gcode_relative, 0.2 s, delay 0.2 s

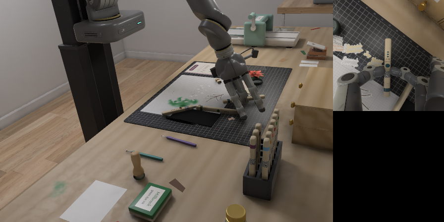R 702 -116 19, 29 11 -95, 54 -84 7, 9, tips 0 -20 158, 30 111 168, 0 13 160, -30 111 168. Camera 985 -1066 522, -47 75 -47, 87 48 -11

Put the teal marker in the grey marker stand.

G91 G1 X1.6 Y-11.6 Z24.0 A0.0 B0.0 C0.0 S0.0
M100 (index) 0.0 -1.4 0.6
M100 (middle) 0.0 -0.9 -1.2
M100 (ring) 0.0 -1.5 1.7
